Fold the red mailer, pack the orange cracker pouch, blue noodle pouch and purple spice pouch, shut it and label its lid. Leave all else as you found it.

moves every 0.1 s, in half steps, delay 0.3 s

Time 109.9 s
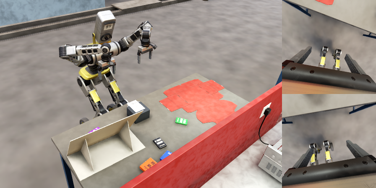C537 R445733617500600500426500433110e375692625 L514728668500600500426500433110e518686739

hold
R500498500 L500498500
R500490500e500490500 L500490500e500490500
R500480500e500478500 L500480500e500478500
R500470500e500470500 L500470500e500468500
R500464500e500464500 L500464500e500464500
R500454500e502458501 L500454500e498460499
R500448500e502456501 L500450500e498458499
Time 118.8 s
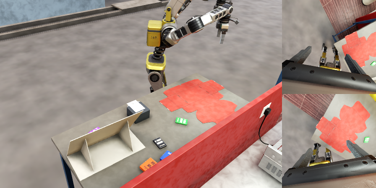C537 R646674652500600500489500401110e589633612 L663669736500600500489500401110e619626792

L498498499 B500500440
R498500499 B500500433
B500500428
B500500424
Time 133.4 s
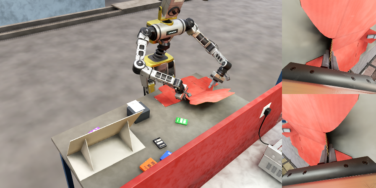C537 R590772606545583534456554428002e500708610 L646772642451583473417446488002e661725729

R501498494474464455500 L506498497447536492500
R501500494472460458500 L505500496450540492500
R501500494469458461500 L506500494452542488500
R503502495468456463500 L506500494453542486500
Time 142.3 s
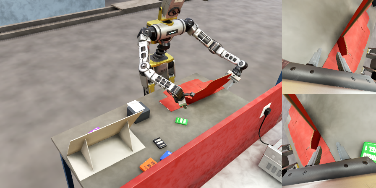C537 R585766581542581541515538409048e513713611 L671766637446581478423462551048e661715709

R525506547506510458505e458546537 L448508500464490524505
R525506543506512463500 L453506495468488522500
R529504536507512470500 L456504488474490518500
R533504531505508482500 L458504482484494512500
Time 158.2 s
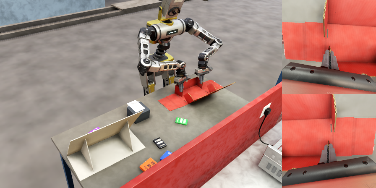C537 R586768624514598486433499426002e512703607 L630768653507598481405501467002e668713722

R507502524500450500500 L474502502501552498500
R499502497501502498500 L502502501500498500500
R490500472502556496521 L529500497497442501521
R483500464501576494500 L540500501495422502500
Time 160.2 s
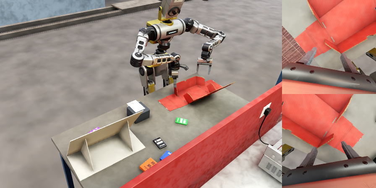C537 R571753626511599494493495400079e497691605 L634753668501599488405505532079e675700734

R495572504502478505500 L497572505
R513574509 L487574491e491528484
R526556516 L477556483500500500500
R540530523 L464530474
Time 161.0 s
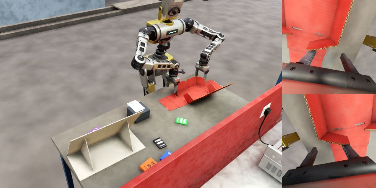C537 R568769630500600500555500417080e502697606 L631769673500600501445500583079e673705730

R552500517501500498475 L463500460499500502476
R536498513 L474500472
R517500511500500500478 L483500489500500500478
R503500511 L488498501
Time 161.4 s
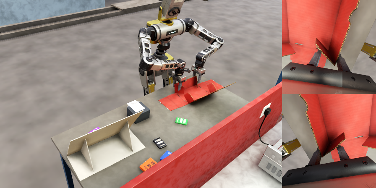C537 R579769636499600500555500417046e516699606 L621769664501600500445500583046e668709718

R499500511 L488498505
R502500510
R503500506
hold
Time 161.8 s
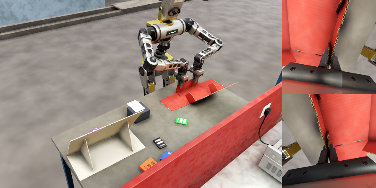C537 R584769638499600500555500416008e521700607 L618770661501600501444500583010e666710713

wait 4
R514500503501498498522 L503498495499502502519
R522500501501498498540 L509498491499502502540
R525500495500498500540 L513498489499500502540
R519500490500500500540 L513500489500500500540
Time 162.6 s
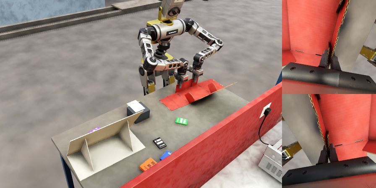C537 R583769639499600500555500416008e521700607 L617770661501600501444500583010e666710714

R516498488500500500533 L510500485
R512498486500500500523 L508500484500500500521
R507500490
R504494497 L502494496
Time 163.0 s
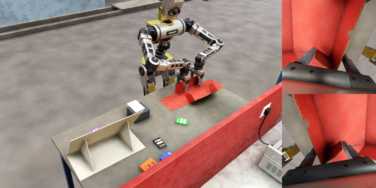C537 R588769638500600500555500417086e524701607 L620769659500600500444500583086e666710714

R501462503 L498462499
R503430504500500500490 L501428503500498500490e513466493
R518430496 L522426514500484500500e520464513
R541450488500500500481 L549444524500464500479e527468539
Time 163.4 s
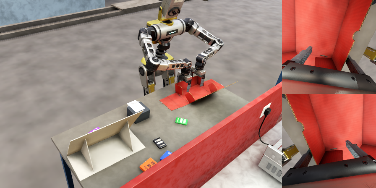C537 R590768636500600500555500417106e525700607 L621768657500600500444500583106e666709713

R563478479 L581468534500442500500
R572506475500500500496 L605486542502426501478
R553542481 L610502545502420501500
R528570490 L609512542500418500478
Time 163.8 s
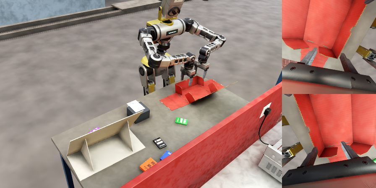C537 R596755635500600500555500417077e528694606 L627754660500600499430500571075e670703716

R511584497e515534515 L606516536500418500500
R505584498 L602520534501420498485
R504568500 L587532528501426498500
R502550501 L572542522500434500484
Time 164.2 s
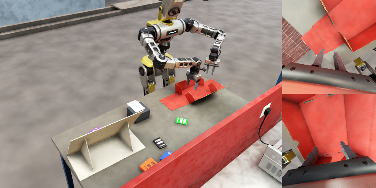C537 R606765631500600501555501417073e537698610 L651755670500600500402500519031e675699736

R500538500 L562548519500440500500
R498532499 L556552518500446500500
R500520500 L540564514500464500500
R499516502 L524568510501482498500e496514500
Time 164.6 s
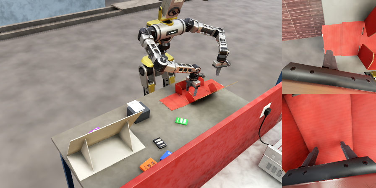C537 R606779632500600500555500417073e539704613 L669762675500600500406500466000e675698746

L510546503
L503516499
hold
hold
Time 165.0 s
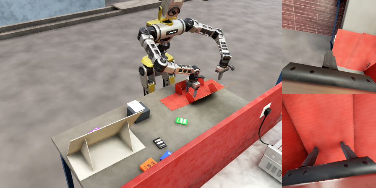C537 R606781631500600500555500417072e539706614 L676775679500600501417500445000e674701748

L503510499
L504522497
L504528497
L504524497
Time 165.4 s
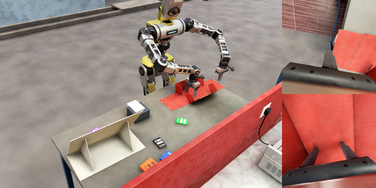C537 R606781631500600500555500417072e539706614 L676776678500600500417500445000e674701747

L498514495
L492506494
L489502492
L489500492
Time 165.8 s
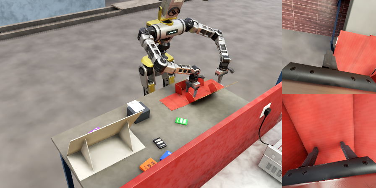C537 R606781631500600500555500417072e539706614 L677781678500600501417500445000e674703746

hold
L490498493
L490484493
L487468491
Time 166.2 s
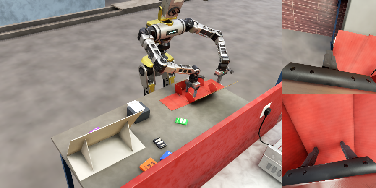C537 R606781631500600500555500417072e539706614 L676781677501600501417501445000e674704745

L481456485
L474452481
L468454476
L460460472
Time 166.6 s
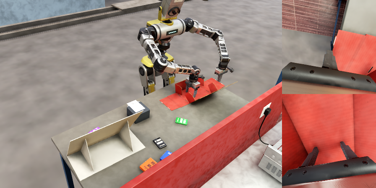C537 R606781631500600500555500417072e539706614 L675777677502600501417502444000e674703746

L453470468
L451478465
L447490463
L447500463e497508467
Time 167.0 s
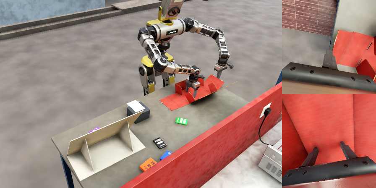C537 R606781631500600500555500417072e539706614 L670766674502600502417503444000e675701744

L453510466
L459514471497500501500
L467526489
L478534507
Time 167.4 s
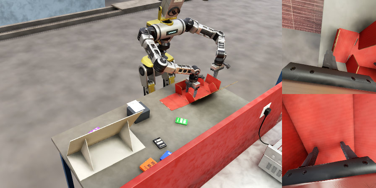C537 R606781631500600500555500417072e539706614 L660764667501600501417501445000e674702737

L490540522
L499542531
L504542531
L504540527
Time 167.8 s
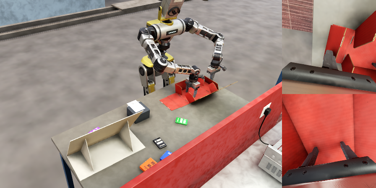C537 R606781631500600500555500417072e539706614 L654769665501600500417500445000e673705734

L500540521
L499538515
L498528508
L495516504
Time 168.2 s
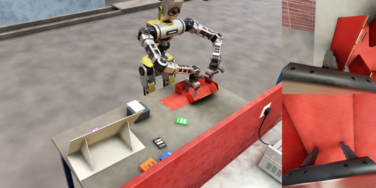C537 R606781631500600500555500417072e539706614 L654777672501600500417500445000e673707739

L491498500
L488478496
L486462492
R500516500 L482456488
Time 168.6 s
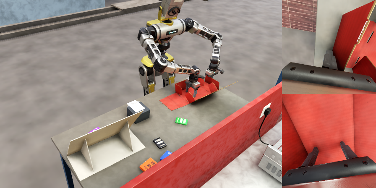C537 R606781631500600500555500417072e539706614 L655780673501600500417501444000e672708741

L475456482
L470456480
L467456478
L467458478e502492474
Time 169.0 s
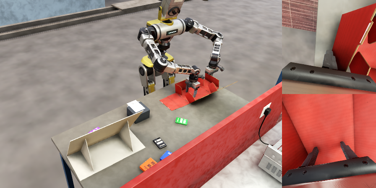C537 R606781631500600500556500417073e539706614 L653772673502600501417502444000e673706740

L468460479e503490472
L470462480499502502513
L471462478499500502500
L468466476499500502518
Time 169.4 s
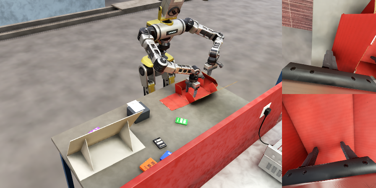C537 R606781631500600500556500417073e539706614 L648764669501600500417501444000e674705736

L467472473
L464480474500500500526
L464494474
L468508476
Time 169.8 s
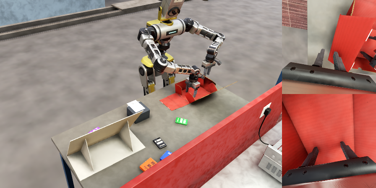C537 R606781631500600500556500417073e539706614 L640755664500600500417500445029e673704729

L482510486
hold
hold
R500480500
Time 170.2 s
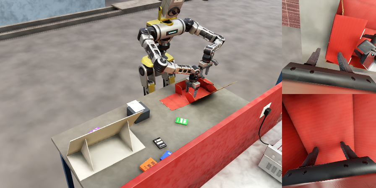C537 R606781631500600500556500417073e539706614 L633754659501600500417500445055e671705721

R497442496496502498512 L501502498
R489410487490502493500
R472404481485502490523e461440468 L500500500500500500500
R460412474483502489500e448446470
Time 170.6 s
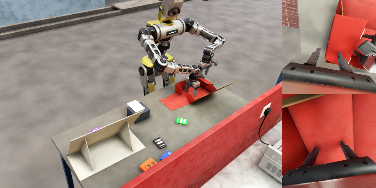C537 R606777631500600500555500417073e539705613 L633754659500600500417500445055e671706720

R452426470481502490509e439456474
R445452464482500491500e432468479
R439480461486500492500
R452502467491502495500
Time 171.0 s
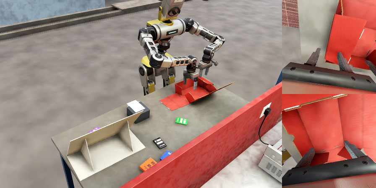C537 R600758627508599488554486417107e531694607 L633754659500600500417500445055e671705720

R469514477495502497503
R489518483496500498500
R504518484
R509518482
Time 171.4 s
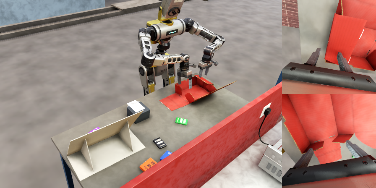C537 R589754619513597479552475418110e517690604 L633754659500600500417500445055e671705720

R511520483502500501500
R507526490504500502500
R501528498507500504492
R496528507508500506500
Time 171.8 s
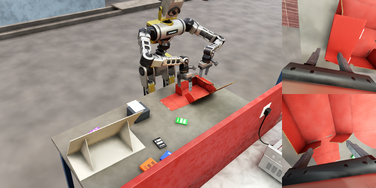C537 R590757616514597478552474418109e515691604 L633754659500600500417500445055e671705720

R495522509506500506486
R493522512507500504500
R492522511505502503483 L501502498
R486526518510502507500
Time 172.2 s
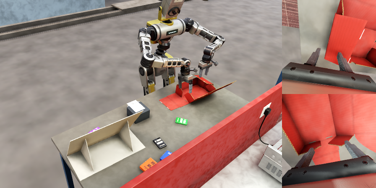C537 R590759615511598482552479417100e516692604 L633754659500600500417500445055e671705720

R486526518513502509486
R484532521522502514500
R488528518526502516500
R490528515518500512500
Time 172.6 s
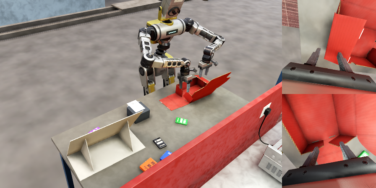C537 R589760617509599486552483416068e516693604 L633754659500600500417500445055e671705720

hold
hold
L497516496
L494532494500500500495
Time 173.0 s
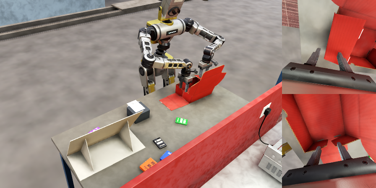C537 R587761620501600499552498415052e517694605 L633754659500600500417500445055e671705720

L492538494
L494538494502500501488
L499538497
L504542502504500502495
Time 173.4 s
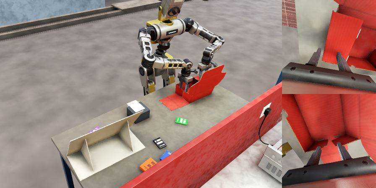C537 R587761620501600499552498415052e517694605 L632758659500600500417500445050e670707720

L505554507515500506500
R494528503503500504500 L508566511527500510491
L511578517534498513500
R505504496502500501500 L505504496500500500500
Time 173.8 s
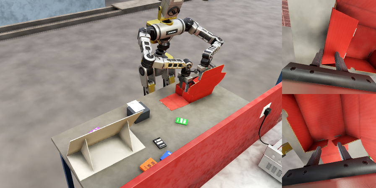C537 R587761620501600499552499415052e518694605 L630762657497600499416497445037e669709720

L505504496493500492510
hold
hold
L499506502503500499490
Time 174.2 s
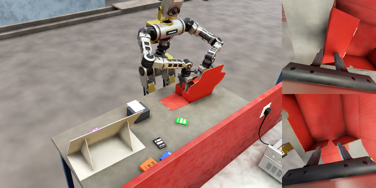C537 R587761620501600501552500414053e517694605 L630762657490599505416495446036e668710718

hold
hold
hold
hold
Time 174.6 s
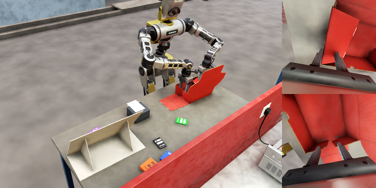C537 R588761619501600500552500414054e517694604 L630762656492600503416495446037e668710718

hold
hold
hold
R499510502 L499502502492498511489
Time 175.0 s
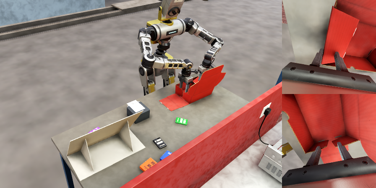C537 R588761619501600500552500414054e517694604 L630762656492600503416495446037e668710718

R499514502499500502500 L499500502480498521515
R499516502 L498496499473498524500
R499520502501500503490 L498494499476498524500
R498522504506500506500 L501496498485498515500
R497524505513502509486
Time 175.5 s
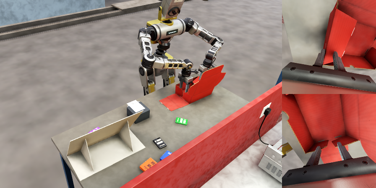C537 R588761619501600500552499414054e518694605 L630762657487599499417489446027e670710724

R496524507518502512500
R495520504521502511500 L500502500500500500500
R496520503514502508500 L500502500
hold
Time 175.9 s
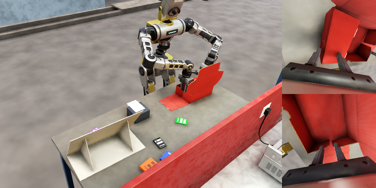C537 R588762619498600502551503414033e519695605 L630761657475595485420470448052e671710732

hold
hold
hold
hold
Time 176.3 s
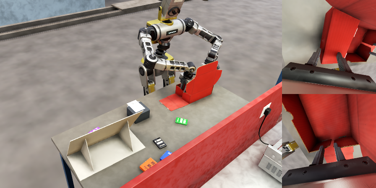C537 R587763620492599513550515415032e521696605 L630761657475595484420470448052e671710732

L502504496
hold
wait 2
L501510498514500478497
L501518498527500458485
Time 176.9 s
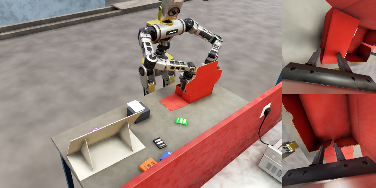C537 R587763620492599513549516414032e521696605 L630761657474595484420470448052e671710732

L504524497522500462500
L507530499515500476500
L506524501
L503510499502500496500
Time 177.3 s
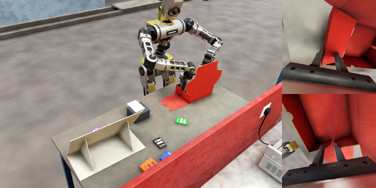C537 R587763620492599513549516414032e521696605 L630763657493600496416491446037e669711724

L501504498
hold
L501506498502500501496
L499516502511500508500
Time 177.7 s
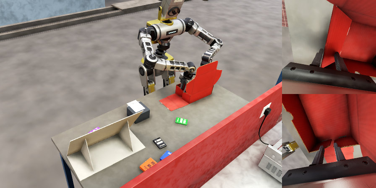C537 R587763620492599513549516414032e521696605 L631766657500600500416500445037e667712719

L499530506522500514493
L499536506529500518500
L499534506531500519492e484506471
L502532510527500517500
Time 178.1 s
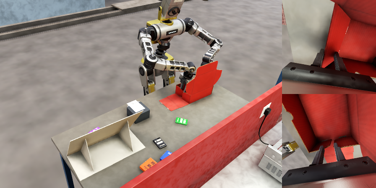C537 R587763620492599513549516414032e521696605 L631768657496600505416499445028e667712718

L499534511522500514490
L502528510516500508478
L497520505
L495518504
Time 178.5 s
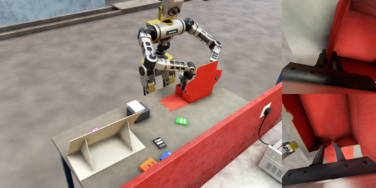C537 R587763620492599513549516414032e521696605 L631773659484596524416500445016e664713713

R498518499502500501500 L497518505
hold
hold
hold
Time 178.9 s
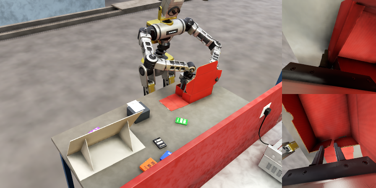C537 R588763620492599513549515414033e521696605 L632774659482594528417500445008e663714712

hold
L497524505501500503508
L497530505
L498530504502500501508
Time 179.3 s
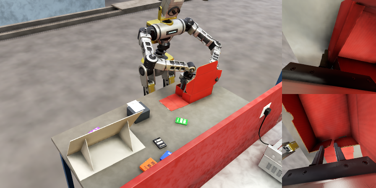C537 R587763620492599514549516414033e521696605 L632774659482594528416500445008e663714712

L499530502
L499530502
L498534504
L497538505
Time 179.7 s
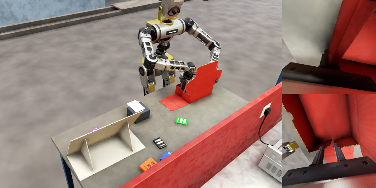C537 R587763620492599513549516414032e521696605 L632777660482594528417500445009e663715712

L496540507
L496538507
hold
hold
